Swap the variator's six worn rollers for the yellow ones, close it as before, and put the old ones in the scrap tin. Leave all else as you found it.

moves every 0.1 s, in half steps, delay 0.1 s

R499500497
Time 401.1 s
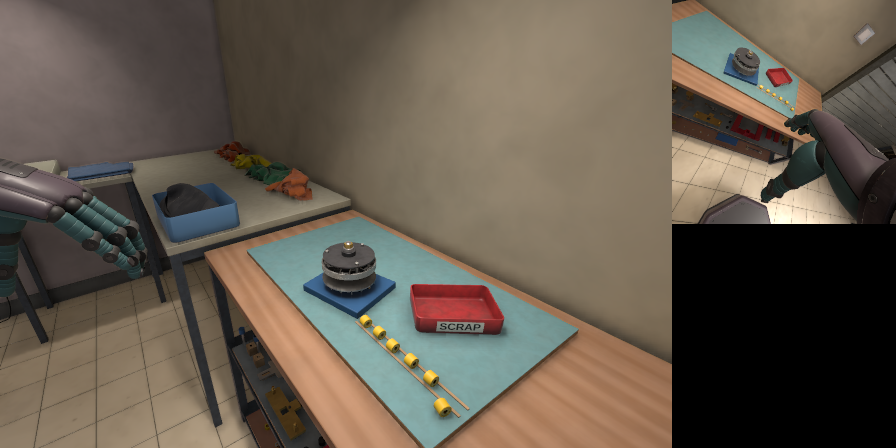C524 R431551327500600500591500540096t515488623i521606624m504606625r487607622l472604602e415468230

B501502500
B503509500
B507518500
R501500503 B510527500
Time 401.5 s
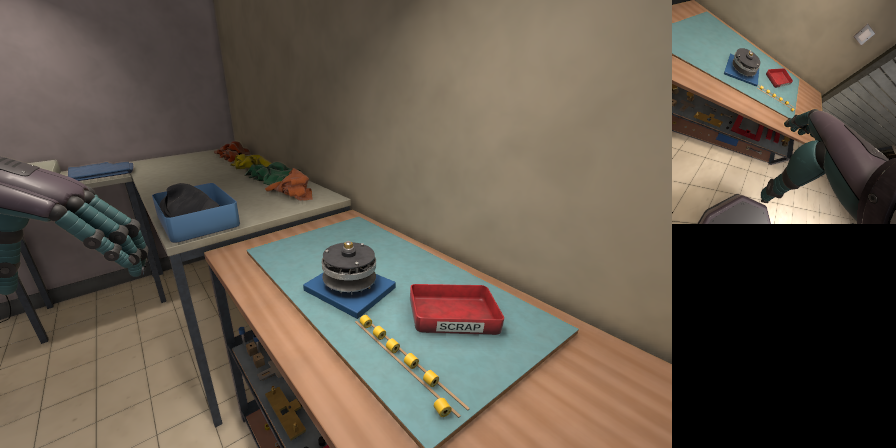C524 R431551329500600500591500540096t515488623i521606624m504606625r487607622l472604602e414468232

B513536500
B516543500
B518549500
B520554499
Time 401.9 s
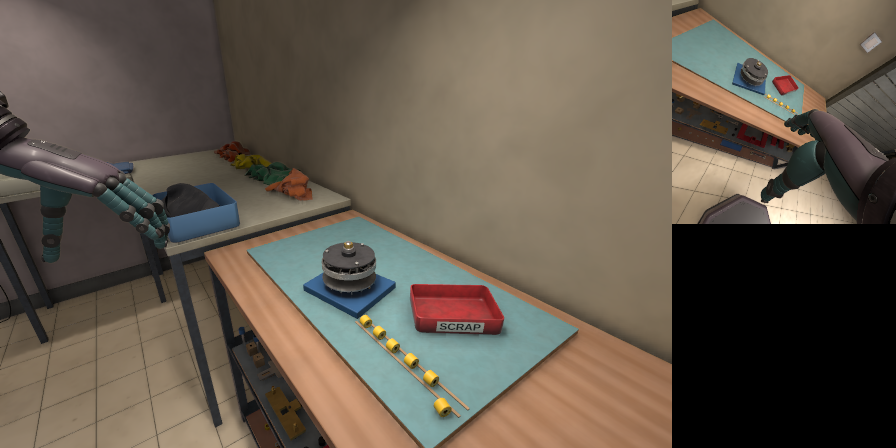C524 R429551347500600500591500540096t515488623i521606624m504606625r487607622l472604602e414468247

B522559499
B523562500
B524564500
B524564500
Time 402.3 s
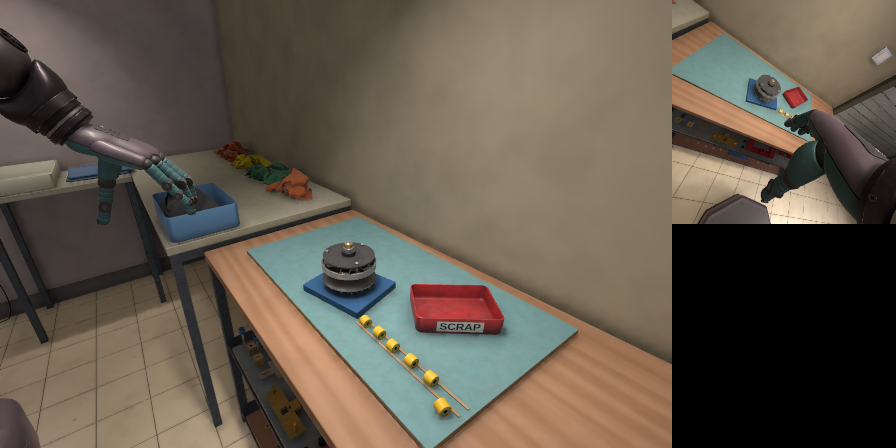C524 R428551374500600500592500540096t515488623i521606624m504606625r487607622l472604602e412468274

B524564499
B523562499
B522559500
B520555500
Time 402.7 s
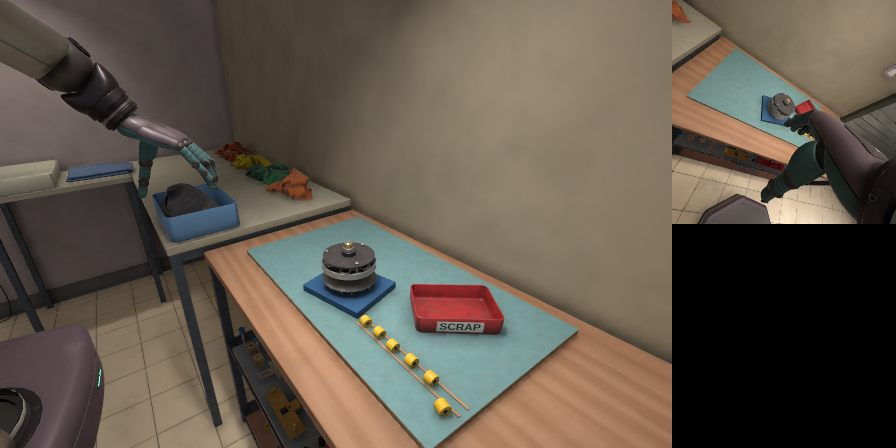C524 R427551404500600500592500540096t515488623i521606624m504606625r487607622l472604602e410468304

B518550500
B516543500
B513536500
B510528500
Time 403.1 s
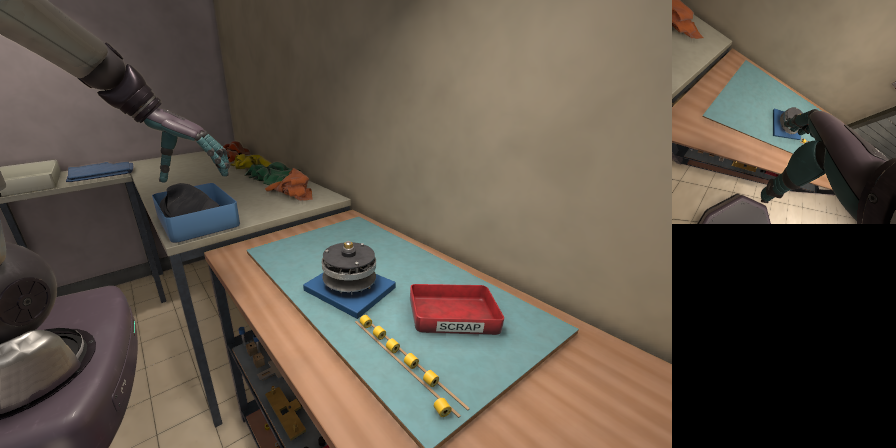C524 R425551426500600500592500540096t515488623i521606624m504606625r487607622l472604602e409468327

B507520500
B504511500
hold
hold
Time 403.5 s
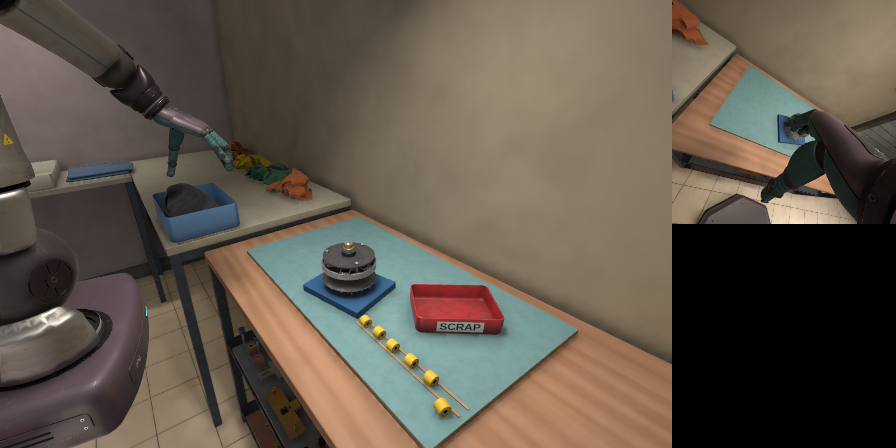C524 R425551434500600500592500540096t515488623i521606624m504606625r487607622l472604602e408468337

hold
hold
hold
hold
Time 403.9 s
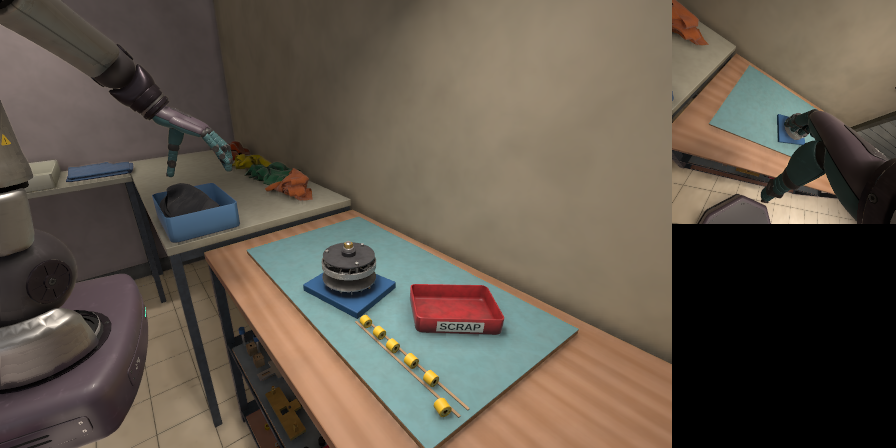C524 R425551434500600500592500540096t515488623i521606624m504606625r487607622l472604602e408468337

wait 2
Ri499500500m500495500r500499500
Ri497500500m500471496r500482501l500495503
Ri495500500m501446477r501452490l503467506
Ri495500500m502447460r502437461l507440489
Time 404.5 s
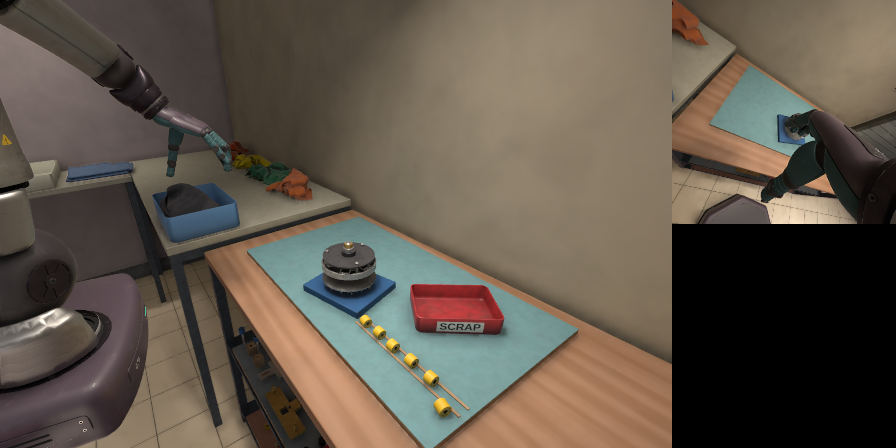C524 R425551434500600500592500540096t515488623i520606624m504598625r487603622l472604603e408468337

Rm502467455r502455449l507442460
Rm501489470r502481459l502469454
Rr501497482l501494468
Rr500499496l501501491
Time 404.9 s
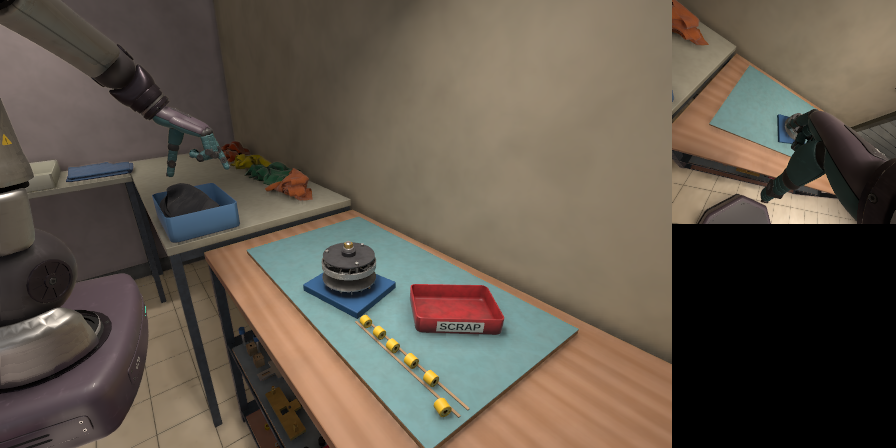C524 R425551434500600500592500540072t515488623i515605624m506544578r490541574l478538572e408468337

Rr500500495l501500496
R502500497t500503501i500498501
R512500496r500500498
R525500495t500504501i500495501r500500499
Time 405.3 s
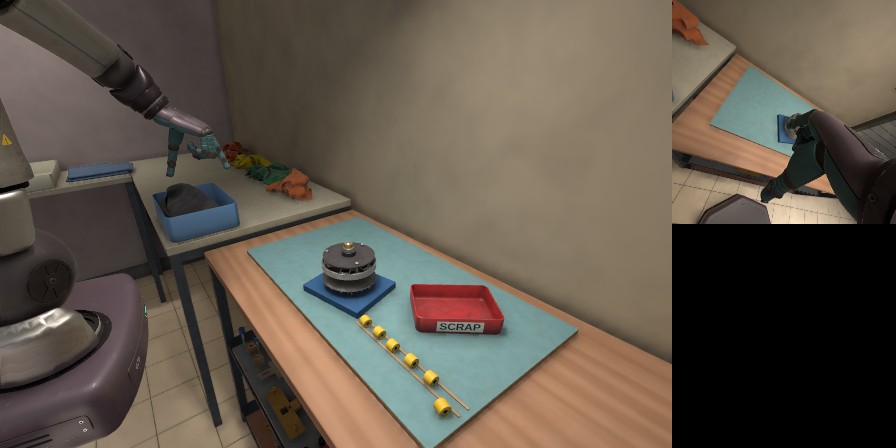C524 R425551434500600500592500540071t515488623i515605624m506544575r490540567l479539560e408468337

R542506494500502500500t500504501i500492502
R558514492t500518503i500479503m500500497r500500497l500500498
R572522492t500507501i500493501m500500499r500500499l500500499
R583528490500502500500t500518502i500484501m500500497r500501498l500501498
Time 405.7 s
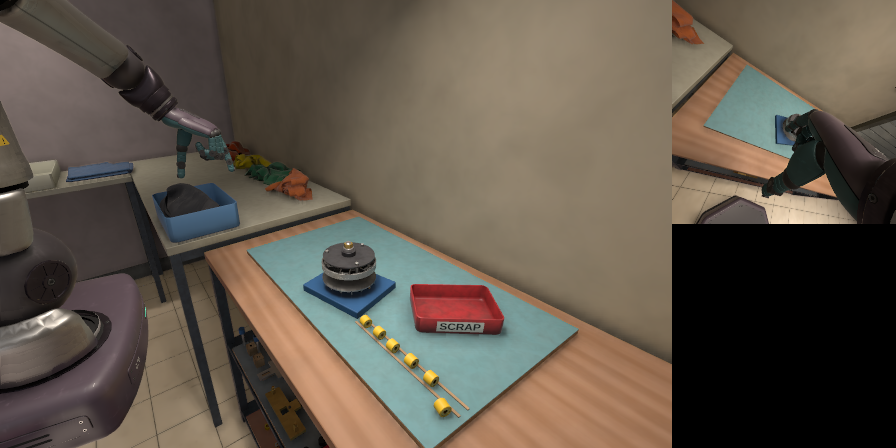C524 R430552433500600500592500540059t515495625i515595626m506544574r490540566l479539559e408468337

R590530490t500497498i500507498m500500501r500501501l500500501
R591534488500504500500t500505500i500495500m501500500r500501500l501500500
R591534488t500493498i500507498m500500502r500500501l500499502
R591536488501504498500t500502500i500497500m500500501l500500501
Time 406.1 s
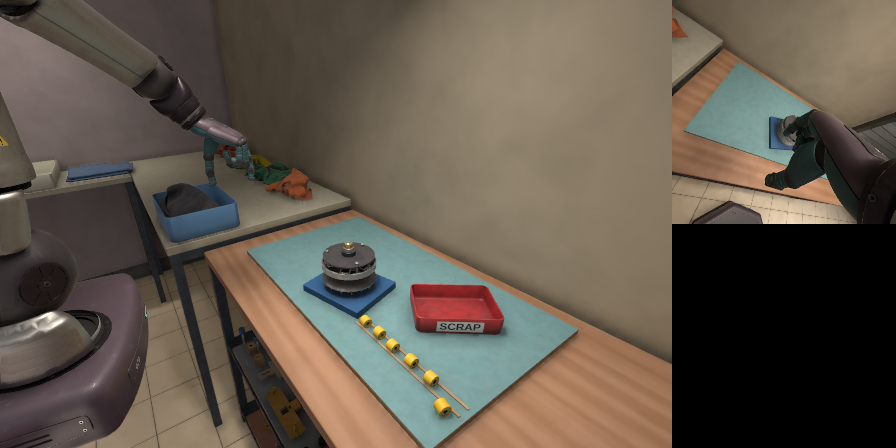C524 R444557432500600499592501539047t516504626i515589626m506544573r490540565l479539559e409468339

R591536488t500517499i501483499m500500498r500500498l500500498
R591536488t500501499i500498499m500500501r500500501l501500500
R591536488502502501500t500499499i500502499m500500501r500500501
R591536488502504501500t500499499i500504499l500500501
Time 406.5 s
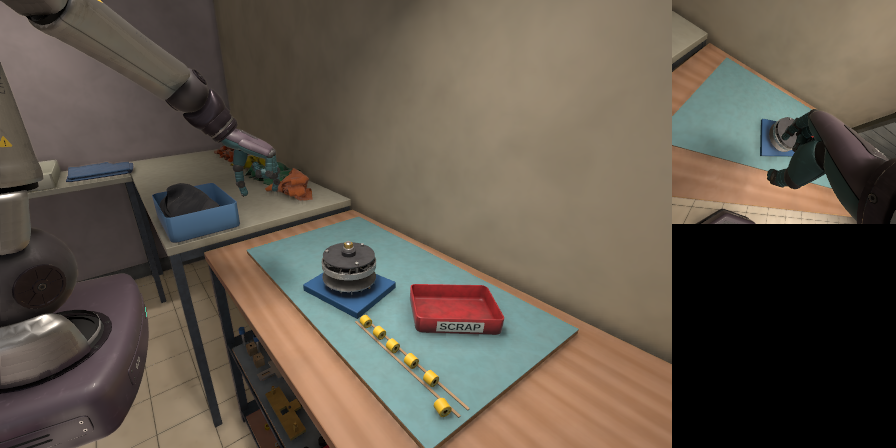C524 R459563430500600499593500537032t515514625i516577626m506544573r490540565l479539558e412469343

R591538488t500503500
R590538490501504498500t500505500i500496500
R589538489t500504500i500495500
R589538489t500513499i500486499m500500497r500500498l500500498
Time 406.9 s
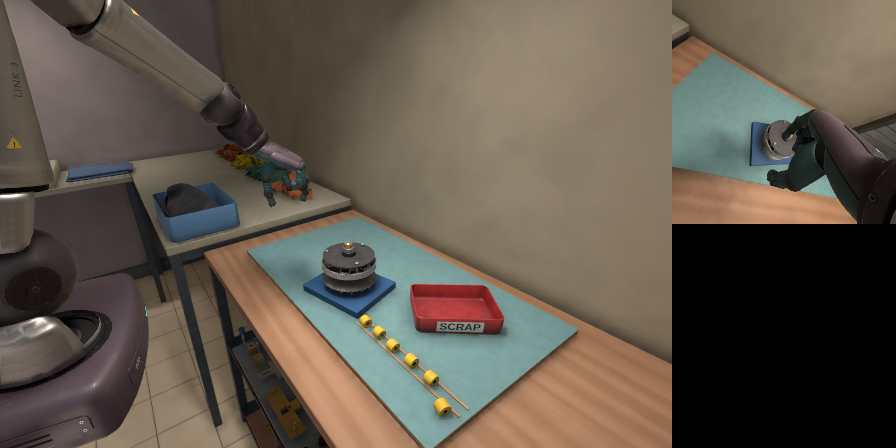C524 R474569429499600500594501535036t515512624i516582625m506544574r490540566l479539559e417470349

R590540487501504498500t500506500i500493500m500500499r500500499l501500500
R589540489t501520496i502481496m500500497r500500497l500500498
R587542488500504500500t500498501i500503501m500500502r500500501l500500501
R586540489t499499501i499502501
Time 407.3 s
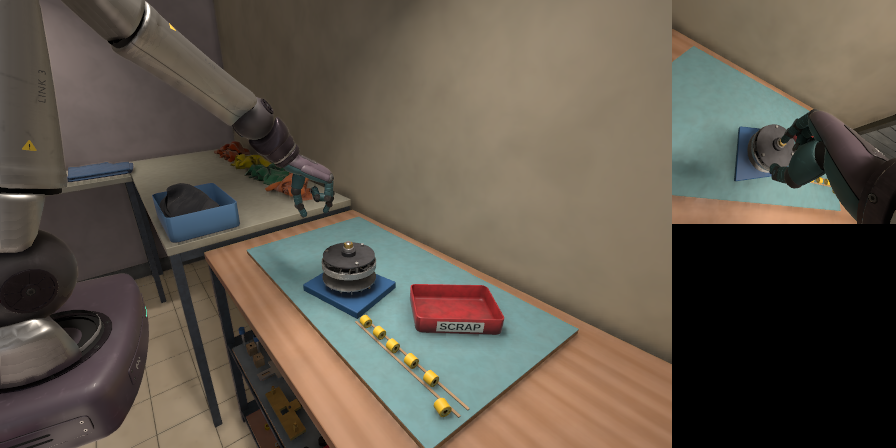C524 R489576428500600500594500534020t515522624i516570624m506544572r490540565l479539558e424473356

R576538490m500500502
R563534491501502498500t500499500
R545530494t501510498i501491498m500500499r500500499
R528526494t500503500i500497500m500500501r500500501
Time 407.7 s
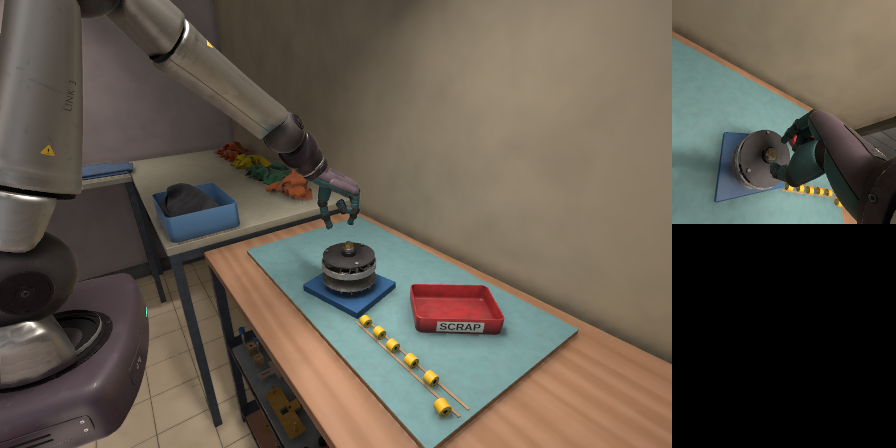C524 R502583426499600500594501533021t515521625i515572625m506544574r490540566l478539559e432477361

R515518495t501511498i501492498m500500499r500500499l501500499
Rt499497501i499503501m500500501r500500501l501500500
hold
Ri499504501l500500501
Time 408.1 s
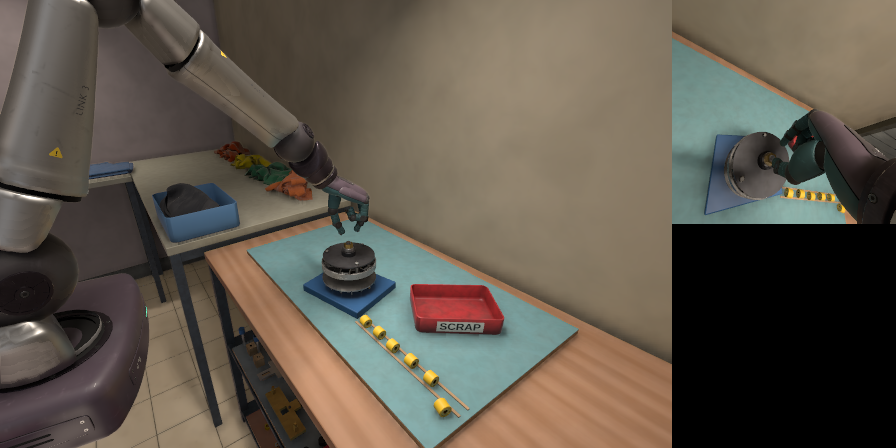C524 R506587426500600500595500532010t516530624i516566624m506544574r490540566l479539559e434478364

hold
Rt500499500
hold
hold
R499496494
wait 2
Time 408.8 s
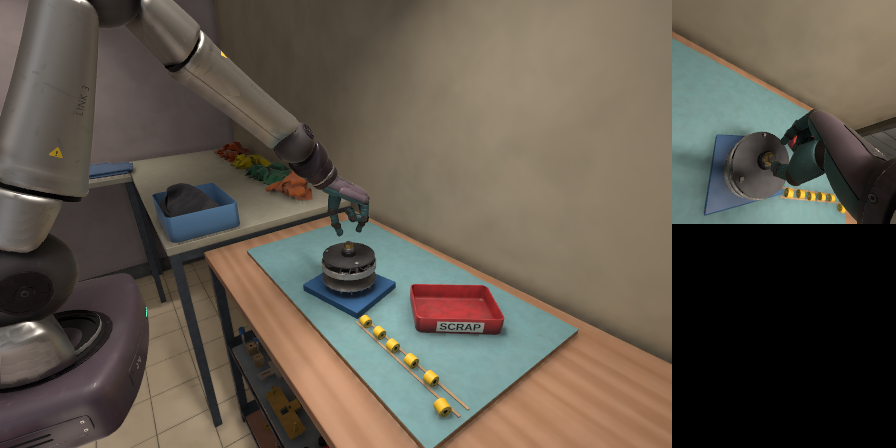C524 R506587426500600500595500532017t515524625i515569625m506544574r490540566l479539560e434479364

R498498496
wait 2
R498510496
R496520495
R496532495
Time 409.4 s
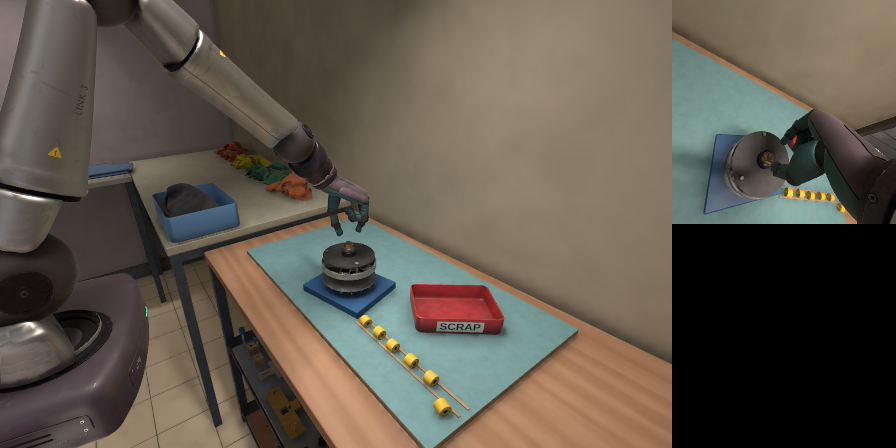C524 R506587426500600500595500532017t515524625i515569625m506544574r490540566l479539560e434478364

R496534495
R496534495
R498530496
hold
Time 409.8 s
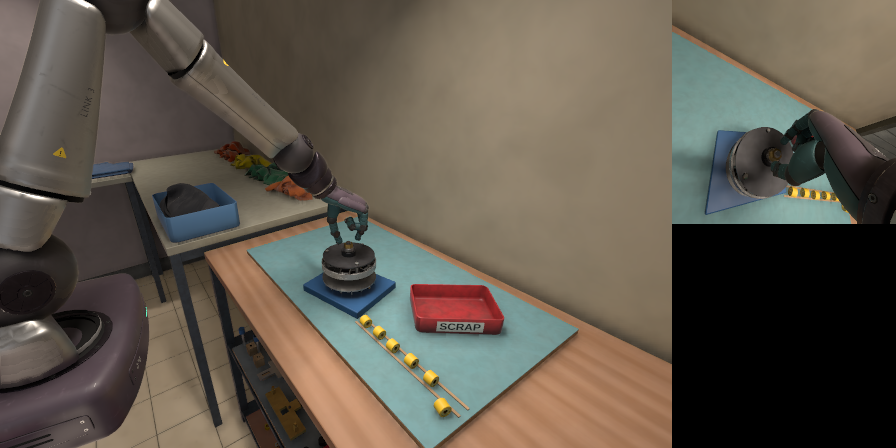C524 R505592425500600500595500532017t515524625i515569625m506544574r490540566l479539560e434480367

R498508499
hold
Rt500506500i500496500
hold
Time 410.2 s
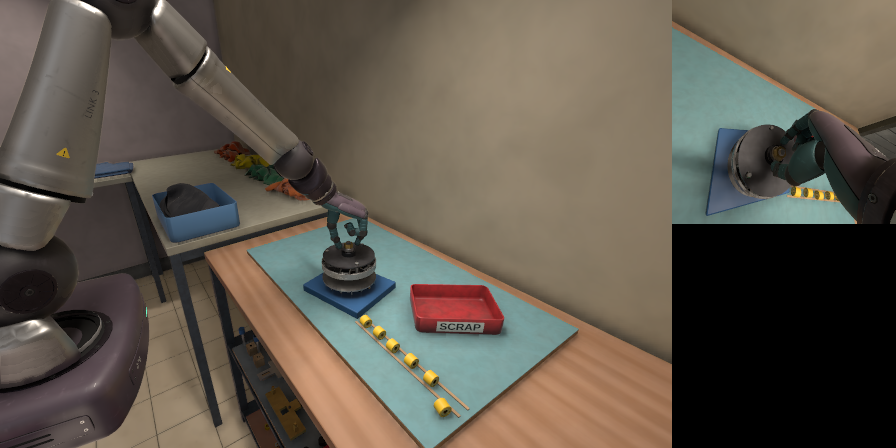C524 R505595425500600500595500532017t515524625i515569625m506544574r490540566l479539560e435481369

Rt500506500i500495500
Rt500505500i500495500
Rt500505500i500495500
Rt500505500i500495500
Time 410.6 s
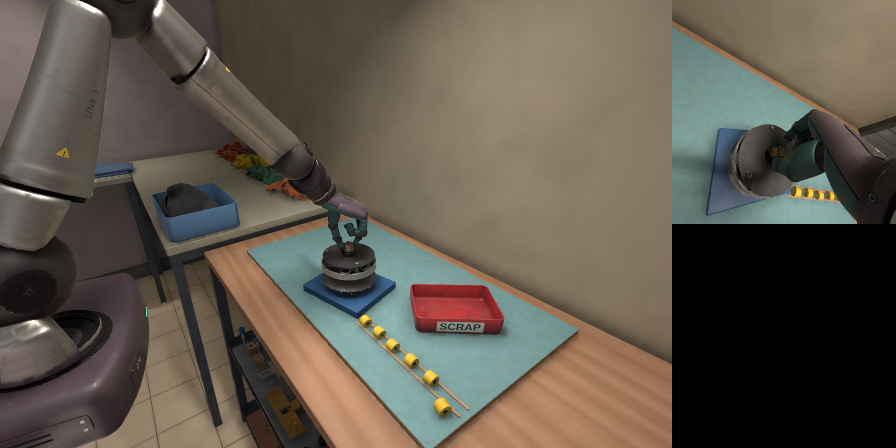C524 R505595425500600500595500532008t515531625i515564625m506544574r490540566l479539560e435481369

Rt500501500i500499500
Rt501510497i501491497m500500499r500500499l500500499
Rt502519493i503482493m500500497r500500497l500500497
Rt503525489i504477490l501500497
R499498497500496500500t503524490i504478491m500500497r500500497
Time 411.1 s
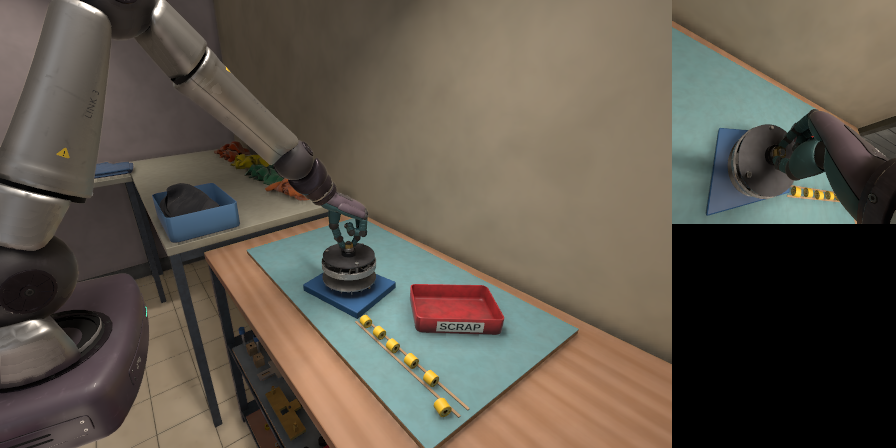C524 R505595425500600500595500532004t515533625i515561625m506544573r490540565l479539558e435481369

R499500497500478500500t502524490i504478491m500500497r500500497l501501497
R499500497500456500500m500500497r500500497
R499502497502438501500m500500497r500500497
R499502497502430501500m500500497r500500497l500500498e586506408
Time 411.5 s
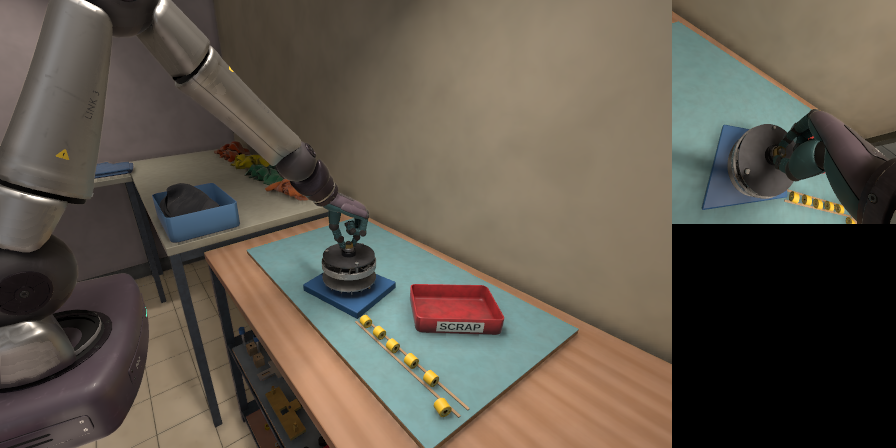C524 R505595425500600500589500545004t515534624i516561625m506544569r490540561l479540555e437481367

R499502497502426501500e604518389
R498504499500424500500t502524491m500500497r500501497l500500498
R499502497500422500500e624556366
R497504498501418503500m500500497l500501499e628580359
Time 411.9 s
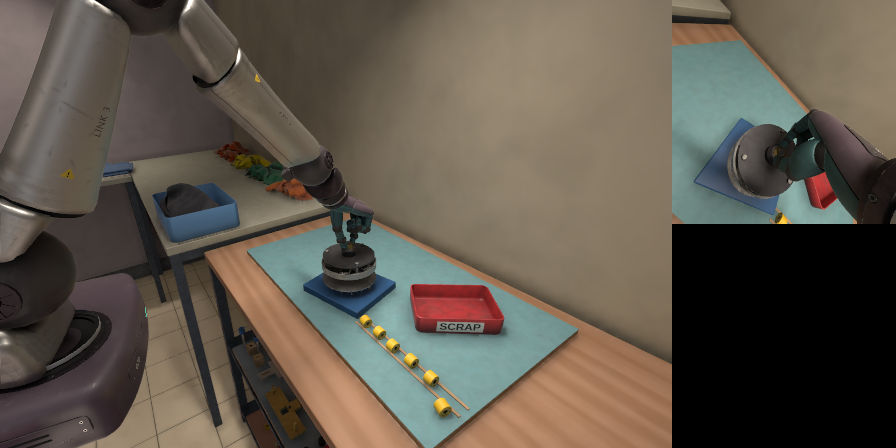C524 R505595425500600499563500577004t515533624i516560625m506544566r491540558l479540553e452482351

R497504498501406503500m500500497r499501499l500501499
R497502498501392503500
R498500496503382502500
R499500497503380502500t501519493i503484494m500501500r500501499l500501499
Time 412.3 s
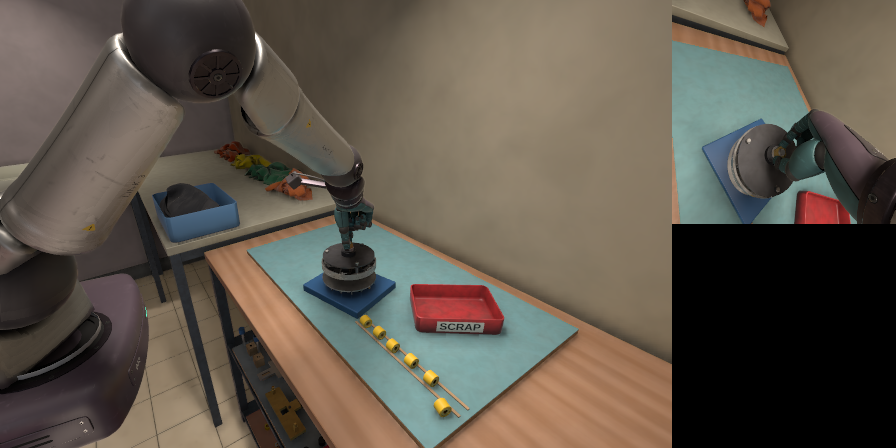C524 R505595425501600498515502599004t515533624i516560625m507544563r490541557l478541551e473498328

R501500496503412502500t500507498i501494498m500500501r501500500l500501500
R499500497503448502500t500499500i500501500l500500501
Rt500497500i500503500r500499501l500499501
Rt500495500i500504500
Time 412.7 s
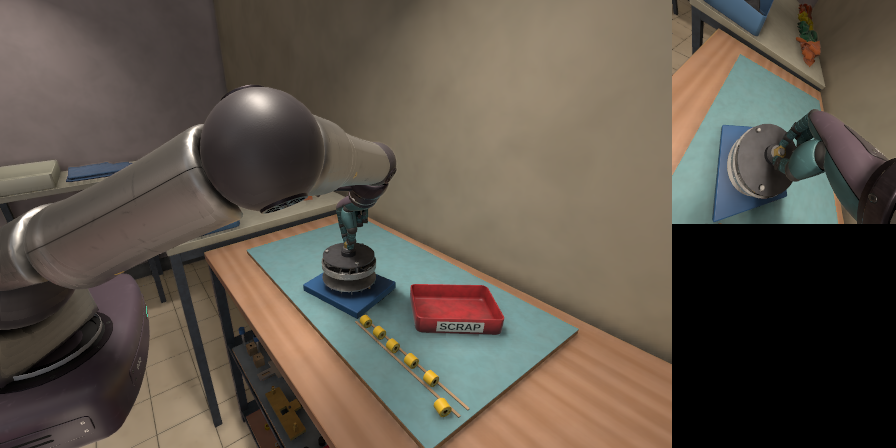C524 R506595425500600500469500595006t516532624i516562625m507544564r491542557l478541552e486519320

Rt499491500i499508500m500499504r499500503l501498503
Rt499493500i499508500m500500506r500499504l501499504
Rt499496500i499504500m500500506l500499503
Rm500500506r500499505l500500502
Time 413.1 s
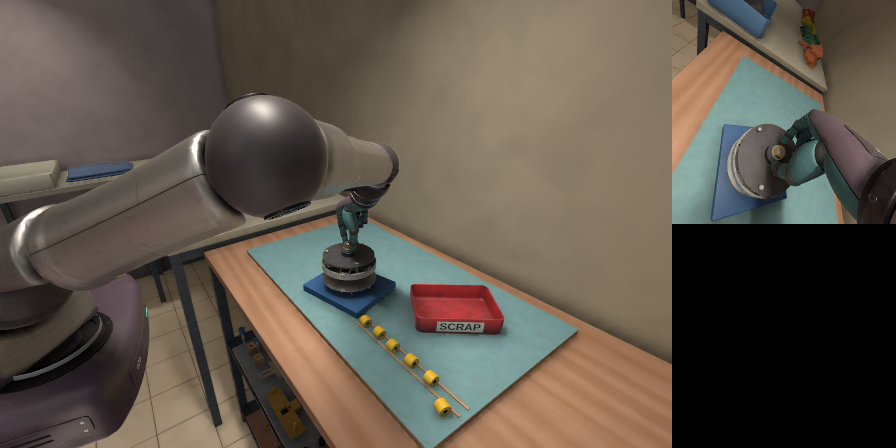C524 R506595425500600500468499595018t515524624i515570625m507544568r490540560l479540555e487521320

Rm500500505r500500504l500500502
Rt500501500m500500503
Rm499500502r500500502l500500502
hold
Rr500500501l500500502
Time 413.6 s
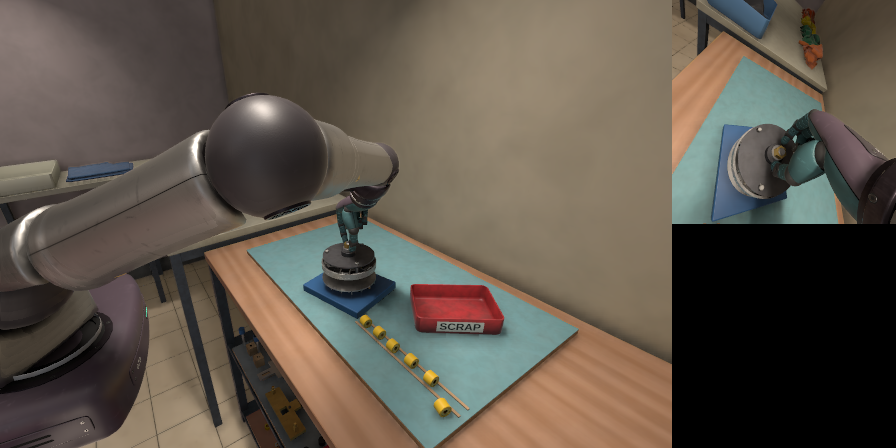C524 R505595425500600500468500595017t515524624i515570625m506543574r490540565l478539558e487521320

Rl501500501
R500498507l501500501
R504494524
R503494535
R502494537
R494496534
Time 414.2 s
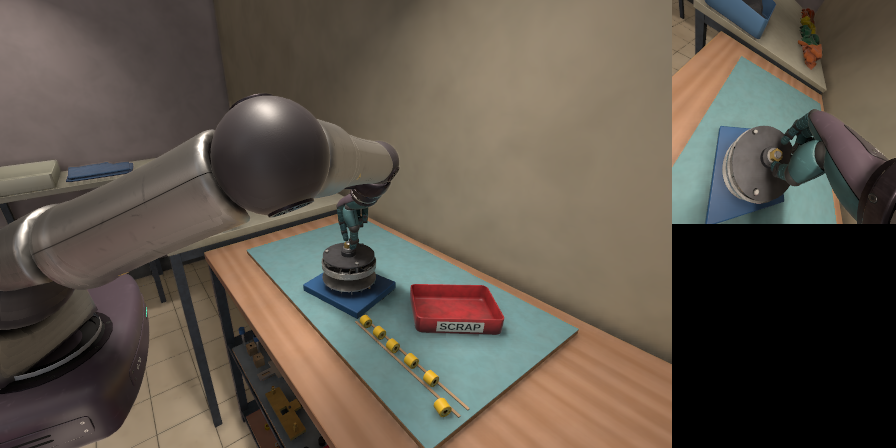C524 R506595428500600500468500595019t515523625i515570625m506543574r490540566l479539559e487521323

R484498528
R474498519500500500500t502505499
R467498507t504506499
R466498494t506506499
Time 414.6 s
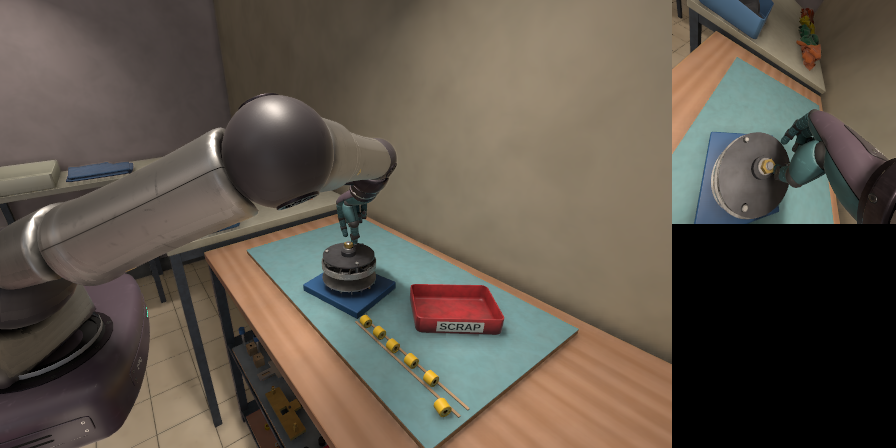C524 R505594433500600500468500595020t510522624i515570625m506543574r490540566l479539559e487521327

R469498482t509504500
R481500471t510499501
R496500466t507496501
R510500471t503495501
